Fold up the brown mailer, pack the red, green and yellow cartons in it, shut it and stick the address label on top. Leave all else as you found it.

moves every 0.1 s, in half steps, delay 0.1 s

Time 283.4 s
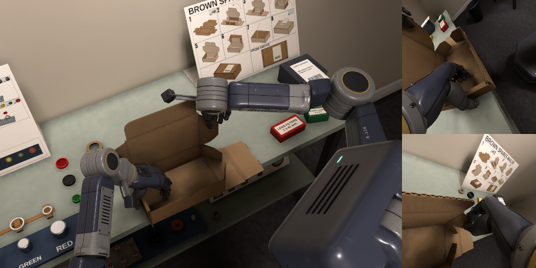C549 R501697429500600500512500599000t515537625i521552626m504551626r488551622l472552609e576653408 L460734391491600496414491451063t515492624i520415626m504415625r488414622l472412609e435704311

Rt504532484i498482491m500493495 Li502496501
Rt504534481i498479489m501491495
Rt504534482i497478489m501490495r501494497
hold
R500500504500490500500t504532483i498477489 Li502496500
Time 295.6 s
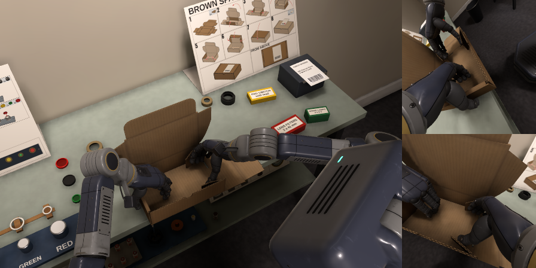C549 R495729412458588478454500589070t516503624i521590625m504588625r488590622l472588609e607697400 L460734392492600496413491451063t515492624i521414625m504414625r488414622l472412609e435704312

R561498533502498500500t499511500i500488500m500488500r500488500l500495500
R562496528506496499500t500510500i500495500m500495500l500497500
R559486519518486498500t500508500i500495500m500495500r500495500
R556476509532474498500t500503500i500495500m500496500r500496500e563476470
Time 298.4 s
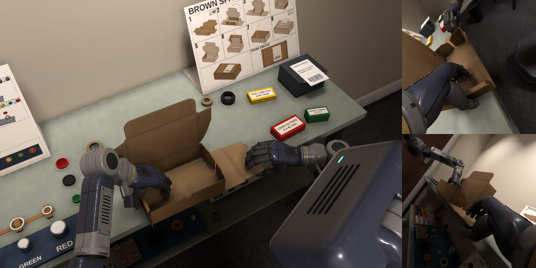C549 R533738419424565500435424501035t515522624i521572625m504572625r488573622l472575609e627726356 L460734392492600496413491451063t515492624i521415626m504414625r488414622l472412609e435704312

hold
Li502496500
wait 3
R496474500
R492448501
R486440502500496498500e516474530
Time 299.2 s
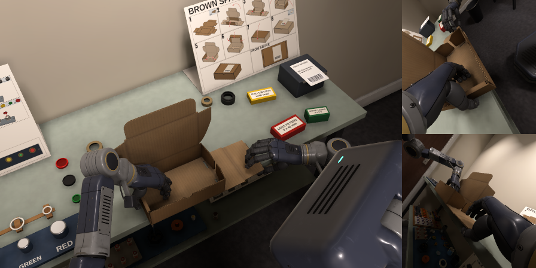C549 R533733419424565500435424501035t515522624i521572625m504572625r488573622l472575609e628725357 L460734392491600496413491451063t515492624i521414625m504414625r488414622l472412609e435704312

R480442501500490496500e516466546
R472444500500488496500e509464555 Lm500498501
R468444498501486494500 Li502497501
R464446499501484494500
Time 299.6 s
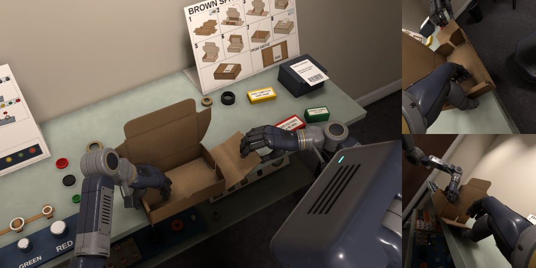C549 R528722419426567495433426496037t515520624i521572625m504572625r488573622l472575609e630719365 L460734392491600496413491451063t515492624i521414625m504414625r488414622l472412609e435704312

R461450497501482496500
R457458495501482496500t501503500
R451464494500482498500e473466558
R446468491500484498500
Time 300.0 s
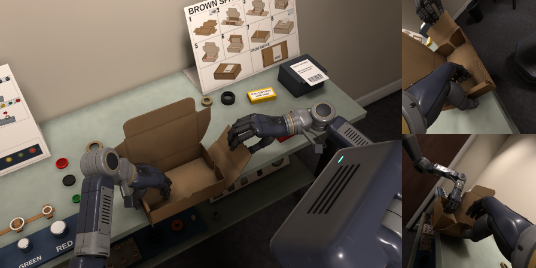C549 R520711418430570485431429486037t515520625i521572625m504572625r488573622l472575609e627710379 L460734392492600496413491451063t515492624i521415625m504414625r488414622l472412609e435704312

R446472487502484498500
R445478483500486500500t500503499
R445486483500488500500
R447494480500490500500e463488529
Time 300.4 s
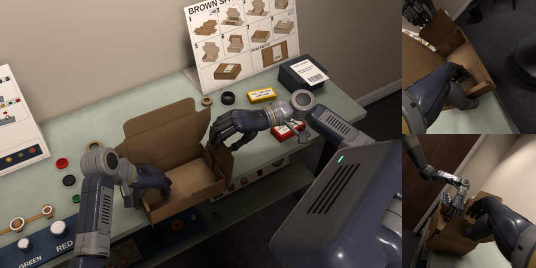C549 R506706414434571476433430477035t516522624i521572625m504572625r488573622l472575609e617704392 L460734392492600496413491451063t515492624i521415626m504414625r488414622l472412609e435704312

R451498482500492502500t499502500e469492522
R470500490
R490500497500500500500
Rt499501500
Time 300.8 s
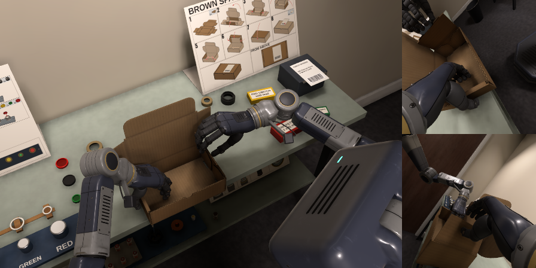C549 R500705411434571474434429474035t516522624i521572625m504572625r488573622l472575609e613703395 L460734392492600496413491451063t515492624i521415626m504414625r488414622l472412609e435705312

R500502498 Li502496500
R504500500t499505500i500497500m500497500r500495500l500496500
R528490511500506500500t500505500i500496500m500496500l500495500
R555478521500512500500i500496500m500496500r500494500l500495500
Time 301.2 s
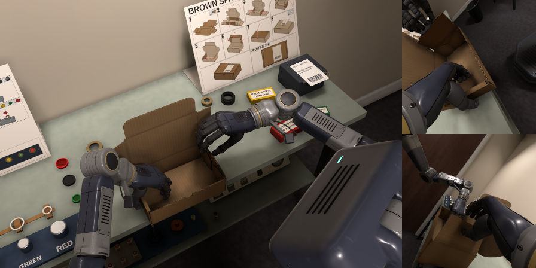C549 R503704412434571475433430476030t515525624i521569625m504570625r488569622l472571609e615703394 L460734392492600496413491451063t515492624i521414625m504414625r488414622l472412609e435705312

R570478529500512502500t500499500i500496500m500496500r500496500l500496500e547496474
R575486533498508502500t501503499i500499500m500501500r500496500l500496500e543496474
R577498533498506502500t501507499i500498500m500500499e537502473 Lm500499501
R579510532500506502500t501510498i500497499m500499500r500500499l500499500e532508470
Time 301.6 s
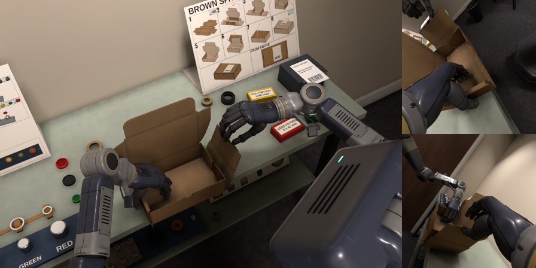C549 R519701419431570480433428481024t515528624i521566625m504568625r488564622l472567609e625703387 L460734392491600496413491451063t515492624i521414625m504414625r488414622l472412609e435705311

R578528526500506502500t501508498m500498500r500501500l500501500e528516464
R575546521498504502500t500507498i500496499m500497500e523522461
R562562514498504500500t499498501i500501500m500501500e514526466 Li502497500
R544570511500502500500t500508498i500495499m500497499e505526473 Li502497501
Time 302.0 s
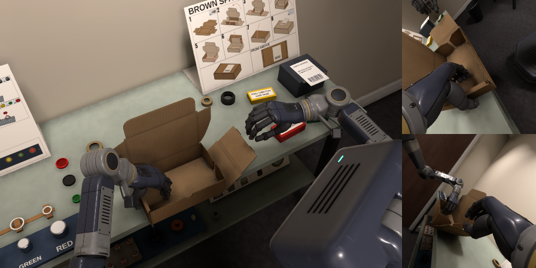C549 R535711424429568482434427484013t516536622i521563624m504566625r488565622l472567609e630708379 L460734392491600496413491451063t515492624i521414625m504414625r488414622l472412609e435704311

R514568502t499493502i500502501m500499500e492524487
R487558496500496498500t500503499i500499500e484518498
R460526489501492496500t499491502i500504501m500500501e480504517
R442494485501490494500i500502501e478490531
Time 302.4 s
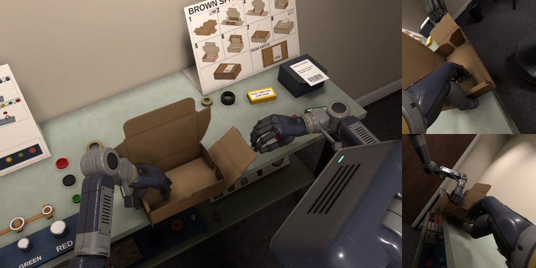C549 R534722424430569481434427482013t515535623i521563624m504565625r488565622l472567609e627712378 L460734392491600496413491451062t515492624i521415625m504415625r488414622l472412609e435704312

R435476484501488494500e475480541
R435470484501486496500e469478544
R435472484500484498500e461480545
R434478486500484500500m500501501e455482542
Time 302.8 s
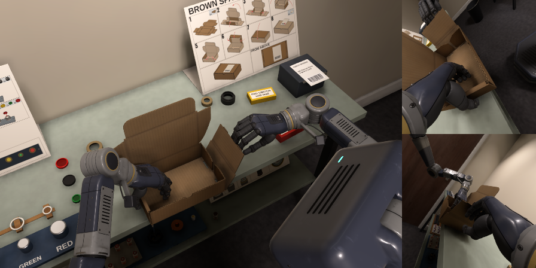C549 R520716420435571474434430474020t514529624i521565626m504564625r488565622l472568609e620707388 L460734392492600496413491451062t515492624i521415625m504415625r488414622l472412609e435704312

R436484486500488500500e458484536 Li501496500
R446488485502492500500
R468494490502496500500
Rm500501500
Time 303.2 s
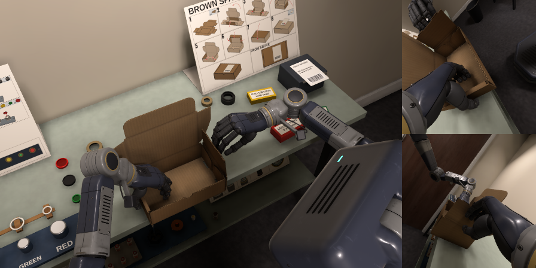C549 R509714417437571470436430469020t514529624i521565626m504564626r488565622l472568609e613705394 L460734392492600496413491451063t515492624i521414625m504414625r488414622l472412609e435704312

R498500500500500500500
hold
Rt501495501i500504500m500506500r500504500l500504500
R491502495501498496500t501487501i500513500m500512500r500511500l500512500 Li501496501
R483502492503498494500t500485500i500515500m500521499r500511500l500515500
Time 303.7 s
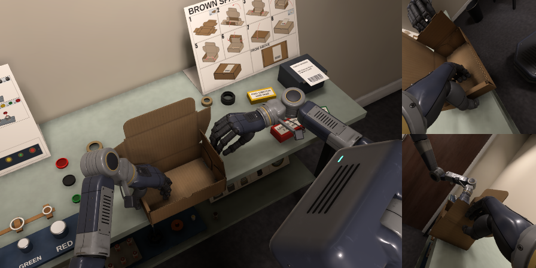C549 R509714417437571470436430469022t515528624i521565626m504565625r488566622l472568609e613705394 L460734392491600496413491451063t515492624i521414625m504414625r488414622l472412609e435704312

R479506491503496494500i500512500r500511500l500510500
R479510491503496492500i500510500m500506500 Lm500498501
R478514489505496491500i500507500l500501500
R479516491505496489500i500506500
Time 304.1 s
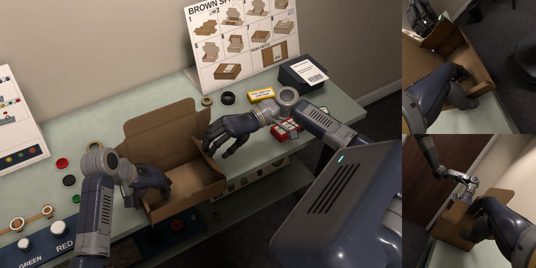C549 R505715416442576470433435465052t515514624i521579625m504584625r488580622l472582610e609702396 L460734392492600496413491451063t515492624i521415626m504414625r488414622l472412609e435704312

R483520492508496485500m500498500
R485522494512496480500i500501500e490470519
R489520495511496478500i500497500m500497500e491464521 Li502496500
R494520499511496478500e488468518
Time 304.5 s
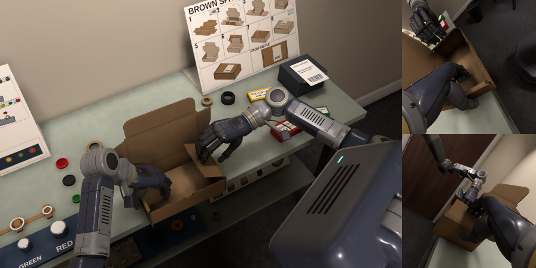C549 R502719414451583473428444460055t515513624i521584625m504583625r488580622l472583609e607699399 L460734391492600496413491451063t515492624i521414626m504414625r488414622l472412609e435705312

R496520500512496480500i500497500m500496500e488470516
R498520500512496480500
R500518502512498480500m500495500
R500516502512498480500
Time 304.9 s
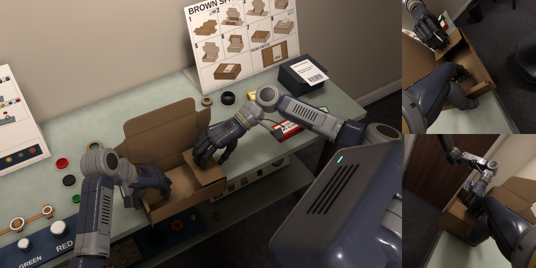C549 R502724414467592480421461453053t515513624i521580625m504582625r488580622l472583609e604690403 L460734391492600496413491451063t515492624i521414625m504414625r488414622l472412609e435705312

R500516502512496480500 Lm500499501
R502514502512496480500 Li502497501
R502510502508500487500m500497500
hold
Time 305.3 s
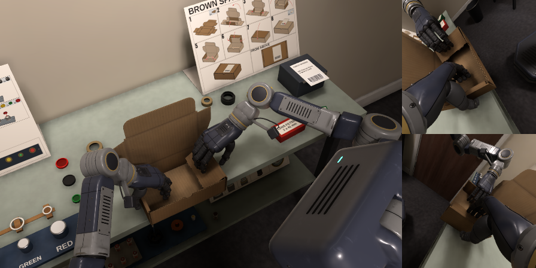C549 R503727415480597487418477448052t515513624i521581625m504580625r488580622l472583609e602685406 L460734391492600496413491451063t515492624i521414625m504414625r488414622l472412609e435705312

hold
hold
R500506498501498496500t500505500m500499500r500495500l500496500
R499510494503496494500
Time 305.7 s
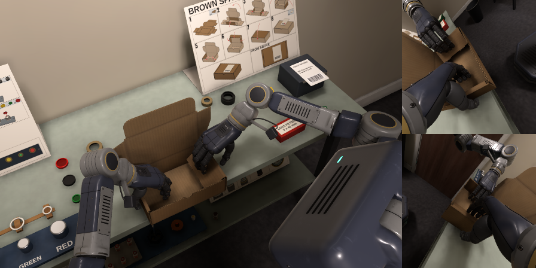C549 R503727415481597488417478449052t515513624i521581625m504580626r488580622l472583609e602685406 L460734392492600496413491451063t515492624i521414626m504414625r488414622l472412609e435705312

R499510494503496494500r500495500l500496500 Lm500499501
R500510496503496496500t500504500r500494500l500496500
R496510497503498496500r500499500l500496500
R494510497501498496500t500503500l500496500
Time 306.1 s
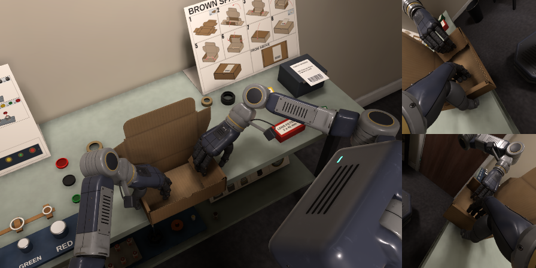C549 R503729414485598490418482446046t515519624i521581625m504579626r487574622l472577609e600684406 L460734392492600496413491451063t515492624i521414626m504414625r488414622l472412609e435705312

R494510497501498496500t500503500l500496500e490492503 Lm500500501
R496510497503498496500t500503500l500496500
R496508497503498496500t500503500l500495500
R494508497501498496500t500503500l500495500
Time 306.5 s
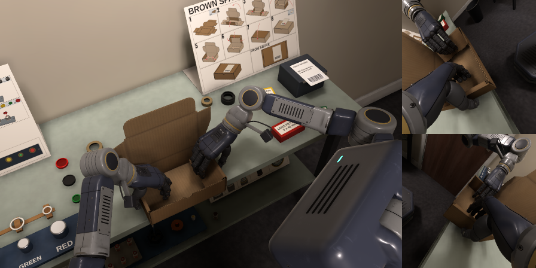C549 R502730414488599492418485445043t515522624i521581625m504579626r487575622l472573609e598683407 L460734392492600496413491451063t515492624i521415626m504414626r488414622l472412609e435704312

R496506499501498496500t500503500l500495500 Li502497500
R498506500503500496500t500503500l500495500
R500506500503500496500t501506499i500496500m500497500r500498499l500508500
R500504500501498496500t500505499m500497499 Li501496500
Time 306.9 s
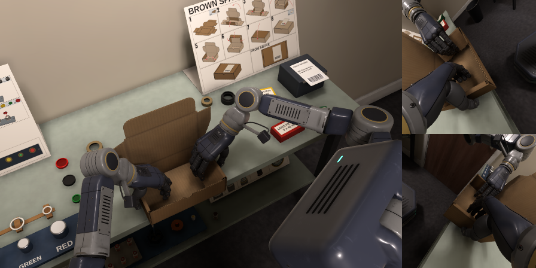C549 R501732414491599494418489443040t515525624i521581625m504579626r487575622l472566610e597682407 L460734392492600496413491451062t515492624i521415625m504415625r488414622l472412609e435704312

R500504502501498496500t500505499i500495500m500496499
R502502502503498496500t500506499i500495500l500502499
R504502503t500506499i500494500m500497500 Lm501499501
R504502503t500507498i500493499m500497500l500499500
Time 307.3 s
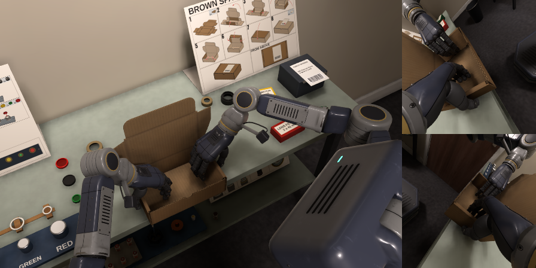C549 R502732414494600495419493442035t515528624i521579626m504577625r487573621l472575609e596681408 L460734392491600496413491451062t515492624i521415625m504415625r488414622l472412609e435704312

R504500503t500507498i500492499m500496500l500498500
R504498503t500507498m500496499
R504496501t500507498i499493499m500496499r500499500l500498500
R502496502t500508498i499492498m500496499l500498500
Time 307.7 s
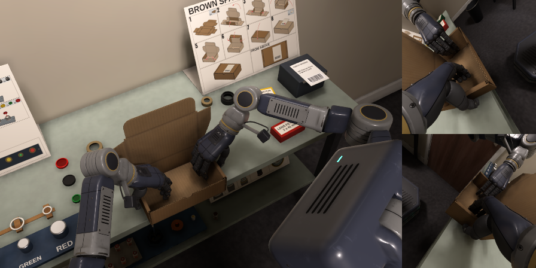C549 R503732415495600496419493442026t515533623i521575625m504573625r487573621l473574609e596681408 L460734392491600496413491451063t515492624i521414625m504414625r488414622l472412609e435705311

R500494500t500508498
R500494500t501509498i500492499m500497500r500499500
R500496500t501510497i500493499m500497500l500498500 Lm500499501
R502496502t500511497i500492499m500497500r500499500
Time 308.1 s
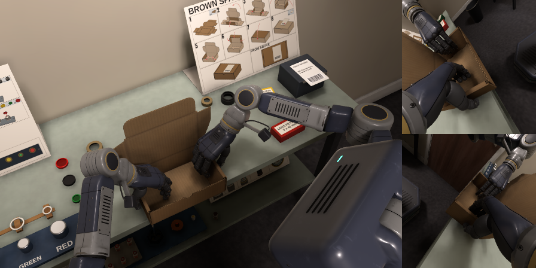C549 R503731415495600496419493442020t515536622i520571624m504570624r488572621l473572609e597680408 L460734392491600496413491451063t515492624i521414625m504414625r488414622l472412609e435704311

Rt500512496i500491498m500496499r500498500l500498500 Li501496501
R504498503t500513496i500489498m500495499l500498500
R506498503t501514495i500488497m500494498
R506500503t501514495i500486497m500493498r500498500
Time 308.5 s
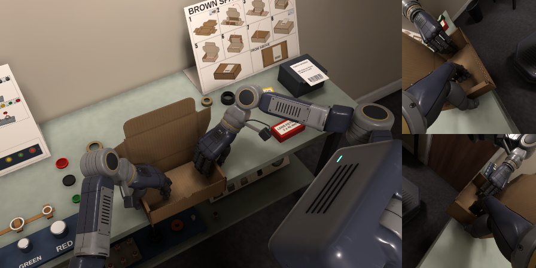C549 R504731415494600496419493442018t515538622i521572625m504570625r488570621l473570609e597680408 L460734392492600496413491451063t515492624i521414625m504414625r488414622l472412609e435704311

Rt501515494i500485496m501492497l500499500
Rt501516494i500484496m501491497r500498500
Rt501517493i500483496r500498500 Li501497500
Rr500498500 Li501498500m500500501
